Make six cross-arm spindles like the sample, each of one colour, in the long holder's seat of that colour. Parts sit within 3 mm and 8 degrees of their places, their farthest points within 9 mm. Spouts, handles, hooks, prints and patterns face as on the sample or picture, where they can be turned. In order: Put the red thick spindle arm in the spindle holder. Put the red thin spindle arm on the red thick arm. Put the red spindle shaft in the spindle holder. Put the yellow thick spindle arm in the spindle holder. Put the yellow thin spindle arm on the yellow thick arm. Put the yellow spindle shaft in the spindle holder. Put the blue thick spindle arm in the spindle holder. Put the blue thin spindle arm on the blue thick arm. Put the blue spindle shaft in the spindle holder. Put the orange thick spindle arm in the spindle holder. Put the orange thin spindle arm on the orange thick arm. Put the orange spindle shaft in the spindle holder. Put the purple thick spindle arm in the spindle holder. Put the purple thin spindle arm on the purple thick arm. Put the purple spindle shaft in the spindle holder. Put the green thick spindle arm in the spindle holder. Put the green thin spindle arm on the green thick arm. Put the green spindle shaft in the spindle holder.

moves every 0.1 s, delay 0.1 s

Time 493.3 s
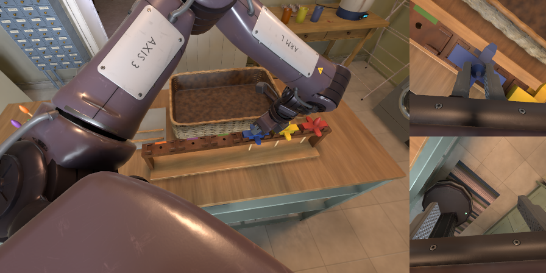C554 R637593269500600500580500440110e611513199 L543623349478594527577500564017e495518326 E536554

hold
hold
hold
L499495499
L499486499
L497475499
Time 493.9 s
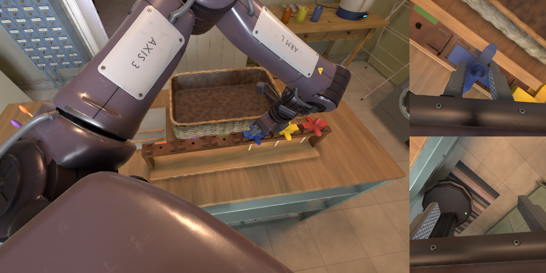C554 R637593269500600500580500440110e611513199 L543623349478594527577500564031e495518326 E536554

L495468497
L488471490
L481480485e485482498
L482489486e487487499
L486495489e491493500
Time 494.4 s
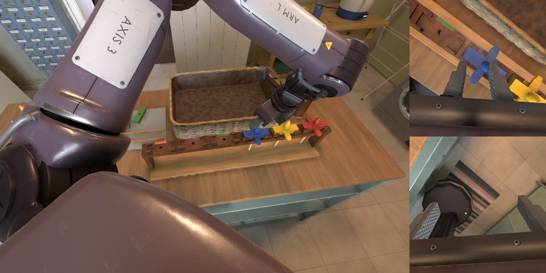C554 R637593269500600500580500440110e611513200 L539609345478594527577500564031e488509325 E536554

L492499494
hold
hold
hold
hold
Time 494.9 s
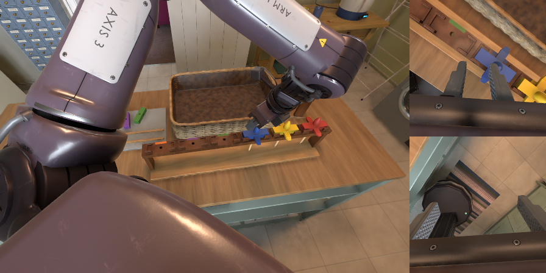C554 R637593269500600500580500440110e611513200 L536607342478594527577500564031e485507325 E536554

B496503498
B490509496
B482516493
B475523490
B469528488
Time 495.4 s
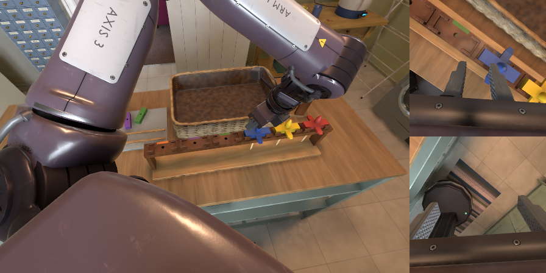C554 R636594269499600500580500440110e609513199 L535608342478594527577500564031e483507325 E536554

B464533486
B459538484
B456541482
B454543481
B451545480
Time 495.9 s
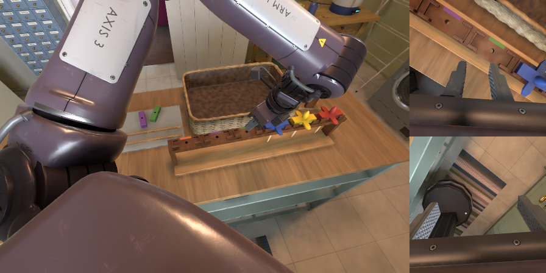C554 R637593269500600500580500440110e610513200 L535607343478594527577500564031e485507325 E536554

B450546479
B451546480
B452544481
B454542482
B458539483
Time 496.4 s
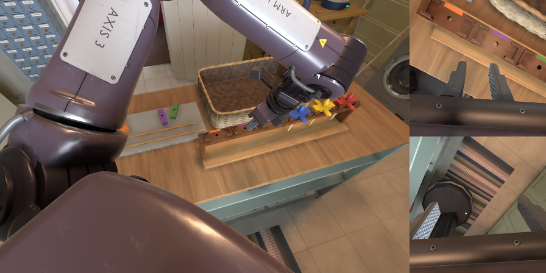C554 R637593269500600500580500440110e607513199 L536607343478594527577500564031e483507325 E536554

B462535484
B467529486
B473523489
B479518492
B486511494
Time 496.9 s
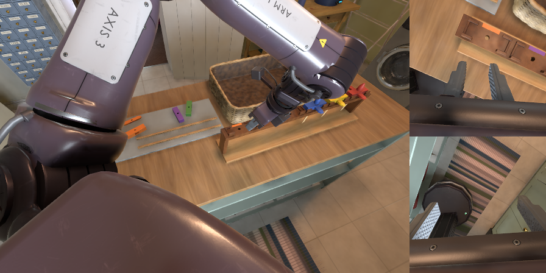C554 R637593269500600500580500440110e612513199 L536607342478594527577500564031e487507325 E536554

B493505497
hold
hold
hold
hold
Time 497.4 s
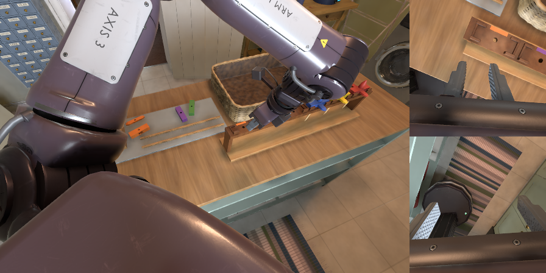C554 R637593268500600500580500440110e611513198 L536607342478594527577500564031e486507324 E536554

hold
hold
hold
hold
L496502500500502500509
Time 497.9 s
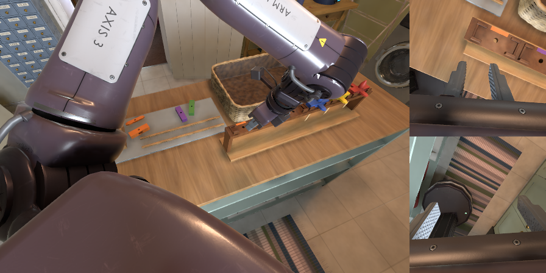C554 R637593268500600500580500440110e611513198 L536607342478594527577500564031e485507324 E536554

L489505502499505499500
L479509505498508499500
L470513509498512499500
L461517511497517498500
L454520513496520498500e441515523
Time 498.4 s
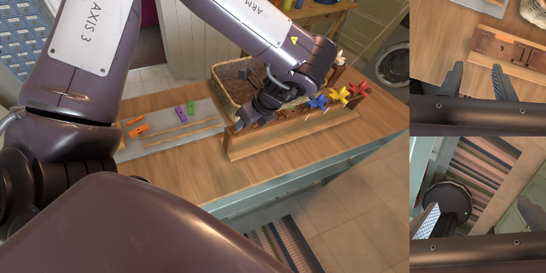C554 R637593268500600500580500440110e611513198 L527611345483595527584500554040e476507329 E536554

L450522514496521498500e431528524
L448523515496521498500e425539519
L449522514495522499500e421547510
L448522514495522500500e423550498
L448522514496522500500e429549486
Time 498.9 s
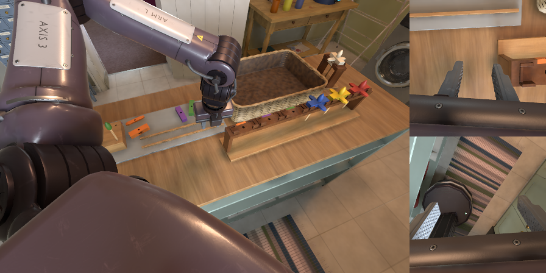C554 R637593268500600500580500440110e611513198 L501622353497597523599500517040e437523338 E536554

L448522514496522500500e438546477
L448522514496522501500e448540472
R500501498 L447522514496522501500e459532471
L447522515495522501500e469523473
L447522515496522502500
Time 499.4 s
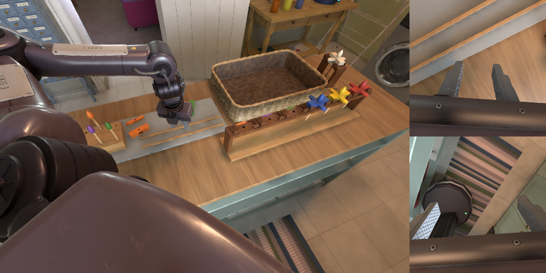C554 R637593268500600500580500440110e612513198 L472634362504599514597500476040e404547325 E536554

L448522514496522503500
L448521514496523503500
L448520514497523503500
L449520513497521503500
L456518511497518503500
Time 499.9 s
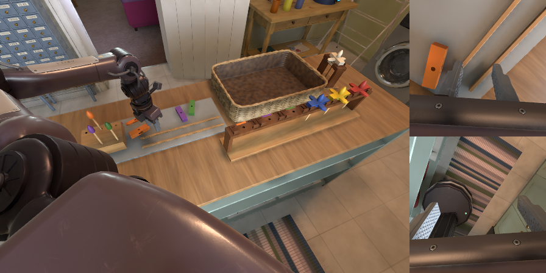C554 R637593268500600500580500440110e612513198 L443646371503600504579500438040e395553314 E536554

L465514509498515502500
L477509506499510502500
L486505503500506502500
L494502501
L498501499500501500500
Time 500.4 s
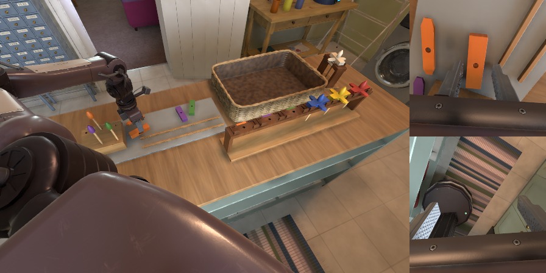C554 R637593268500600500580500440110e612513198 L426653376500600500562500421040e396553315 E536554

hold
hold
hold
hold
L502499498
L503499497
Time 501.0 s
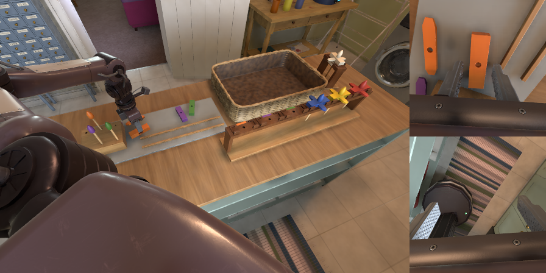C554 R637593268500600500580500440110e612513198 L426653376500600500561500421040e396553315 E536554

hold
hold
L500500498
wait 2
L499503498
L499507498
L498511498
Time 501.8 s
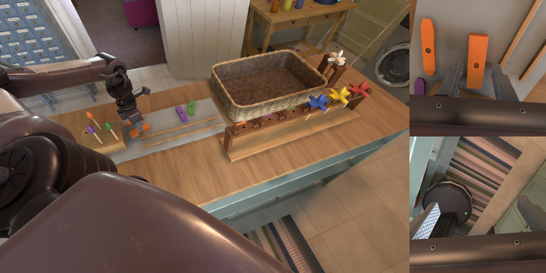C554 R637593268500600500580500440110e612513198 L426654376500600500561500421040e396553315 E536554

L499513499501500500500
L499512498
L500509498
L500505499
hold
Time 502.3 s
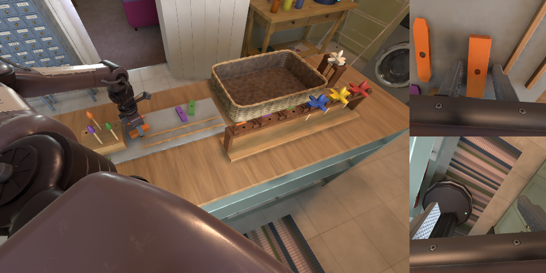C554 R637593268500600500580500440110e612513198 L426659376500600500561500421040e397552317 E536554

hold
L500500498500500500460
hold
hold
hold
hold
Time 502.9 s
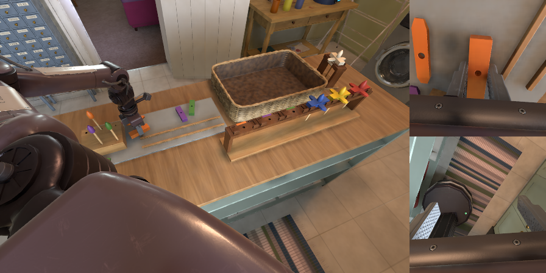C554 R637593268500600500580500440110e612513198 L425660376500600500561500421025e398552318 E536554

hold
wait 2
L501494498
L503487498
L511482497500501500500
L522481495500502500500
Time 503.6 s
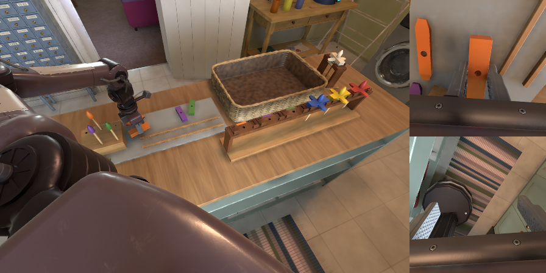C554 R637593268500600500580500440110e612513198 L427657375500600500561500421025e397552316 E536554

L537480492500503501500
L548479490499504501500
L556478489499504501500
L559478489499504501500
L559478489499505500500
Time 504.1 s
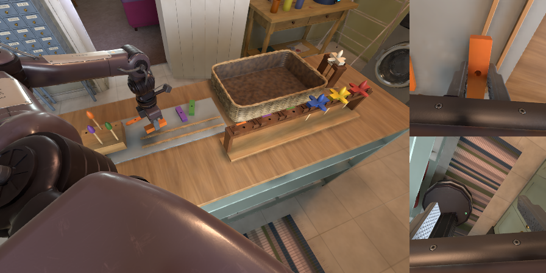C554 R637593268500600500580500440110e612513198 L450645371499600500556501417025e401550321 E536554

L558478488499505500500
L558478488500504501500
L559478489500504501500
L559478489499505500500e546482524
L559479488499505500500e550474520
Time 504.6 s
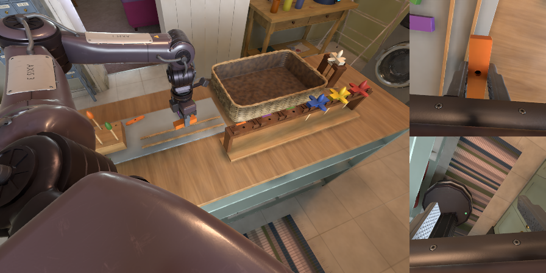C554 R637593268500600500580500440110e612513198 L483633366497600499548500412025e418544335 E536554

L560480489500505500500e556472516
L560483489500505501500e558477512
L561488488500504501500e562484508
L561493488500504500500e562487503
L554497489500505500500e556492499
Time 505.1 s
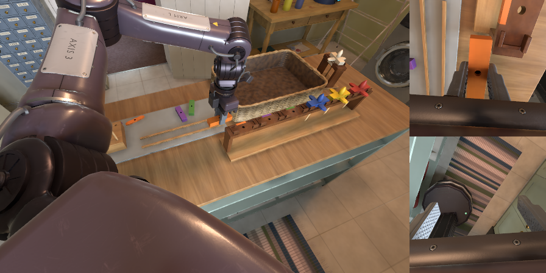C554 R637593268500600500580500440110e611513198 L515624360495600498540500409025e447532343 E536554

L545499491500504500500e549496496
L531500493500502500500e535501496
L518500495500501500500
L508500497500501500500
hold
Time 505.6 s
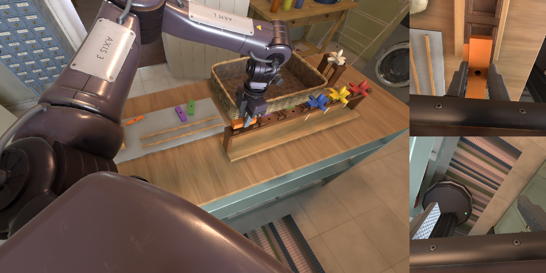C554 R637593268500600500580500440110e611513198 L534623357495600498536500407025e468529341 E536554

hold
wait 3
L499501499
hold
hold
hold
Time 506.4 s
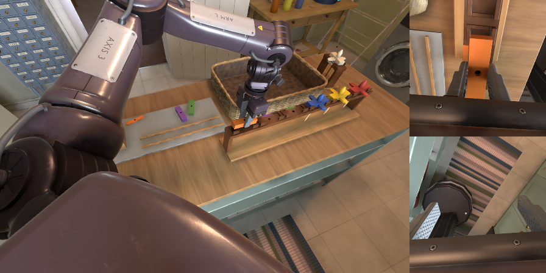C554 R637593268500600500580500440110e611513198 L534623357495600498535500406025e469529341 E536554

L500502499
L500505499
L500507499
L500507498
L500505497
L500503496
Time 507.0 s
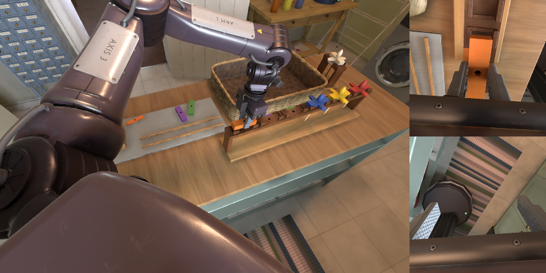C554 R637593268500600500580500440110e611513198 L534626358495600498535500406025e470531342 E536554

L500503497
L500504498
L501503498
L502502499
L502502499501500499500
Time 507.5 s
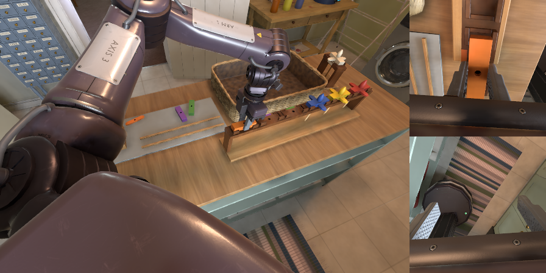C554 R637593268500600500580500440110e611513198 L534627357495600498535500406025e470532342 E536554

L501502498501500497500
L500502498501500496500
L499503498501500497500
hold
hold
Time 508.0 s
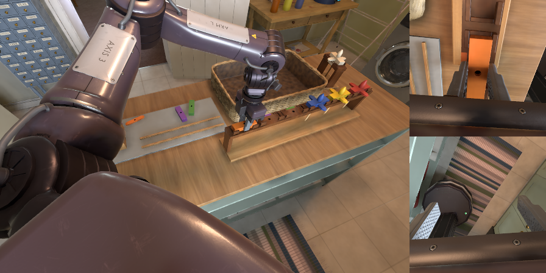C554 R637593268500600500580500440110e611513198 L535628357499600499535500406025e467532342 E536554

hold
L500501499500500500511
hold
hold
hold
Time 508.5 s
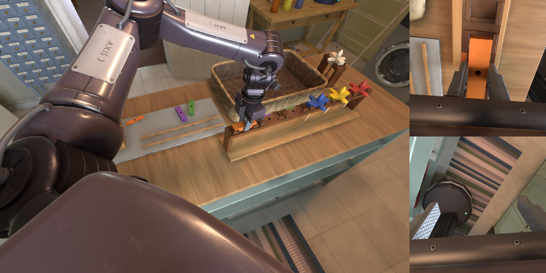C554 R637593268500600500580500440110e611513198 L535628358500600500535500406025e467532343 E536554

hold
L500501498
hold
hold
hold
L500494498
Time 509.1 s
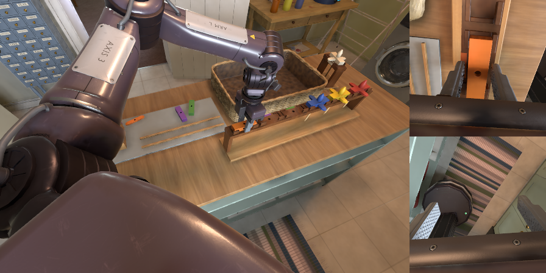C554 R637593268500600500580500440110e611513198 L535629358500600500535500406036e467533343 E536554

L499488498
L494483497
L487480495500500500496
L476481495
L465486497
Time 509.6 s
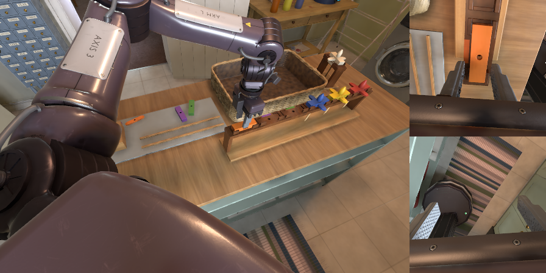C554 R637593268500600500580500440110e611513198 L531621357500600500535500406036e462529342 E536554

L457494505500498501500
L452500514499497502500e468500498
L448504521499497503500e467501496
L446505523500496502500e466505495
L445506523500496502500e467507494
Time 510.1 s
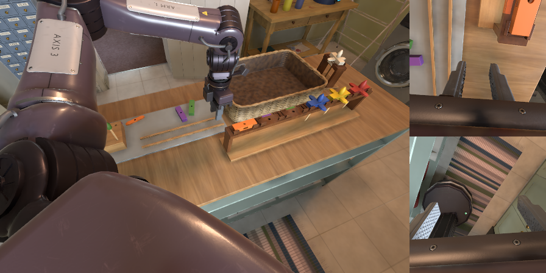C554 R637593268500600500580500440110e611513198 L505619364497600499539500408032e442528341 E536554

L444505523499496502500e471507493
L444506523499496502500e474507492
L445507523500496502500
L445511522500496502500
L446517521499496502500
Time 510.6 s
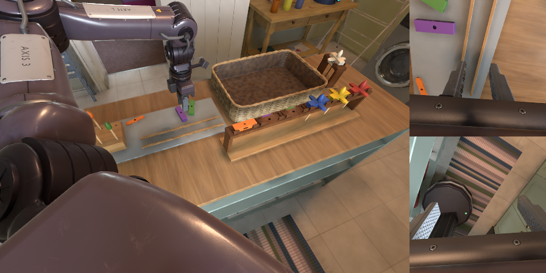C554 R637593268500600500580500440110e611513198 L475622378495600497546500411032e423533336 E536554

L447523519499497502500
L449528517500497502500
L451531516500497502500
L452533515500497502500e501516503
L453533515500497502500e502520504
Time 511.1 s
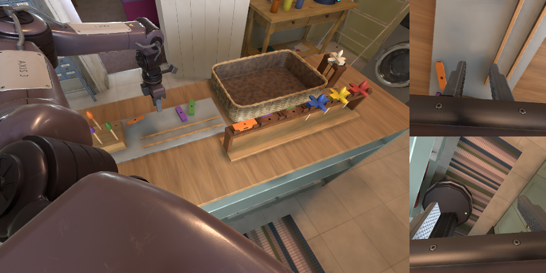C554 R637593268500600500580500440110e612513198 L447637388492600495552499414032e415540333 E536554

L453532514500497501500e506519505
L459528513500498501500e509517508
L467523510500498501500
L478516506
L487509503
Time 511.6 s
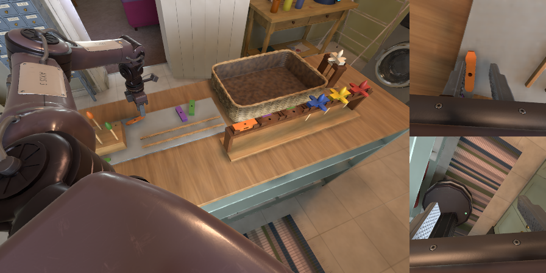C554 R637593268500600500580500440110e612513198 L425652396490599493556499417032e417550334 E536554

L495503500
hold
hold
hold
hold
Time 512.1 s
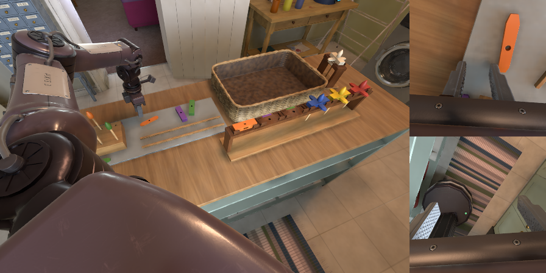C554 R637593268500600500580500440110e612513198 L422654397490599493556500417032e418551335 E536554

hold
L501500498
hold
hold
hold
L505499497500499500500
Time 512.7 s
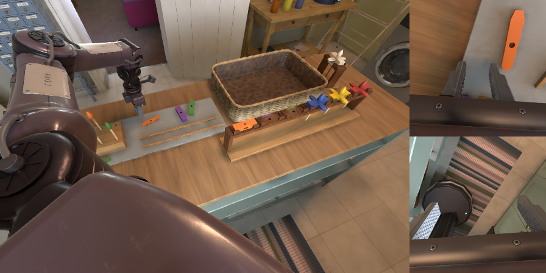C554 R637593268500600500580500440110e612513198 L423654397490599493556500417032e418551335 E536554

L511499497
L520500497500499500500
L528500496500498501500
L532500496
L532500496501498500500
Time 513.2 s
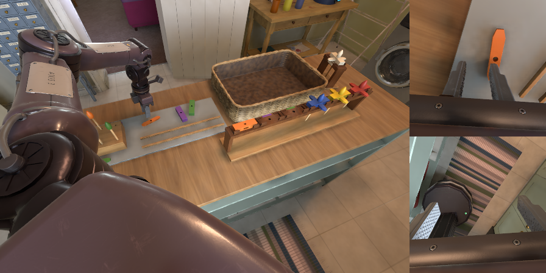C554 R637593268500600500580500440110e612513198 L433654396490599493558500418032e420551336 E536554

L523500496
L513499497
L506500498
L502500498
hold
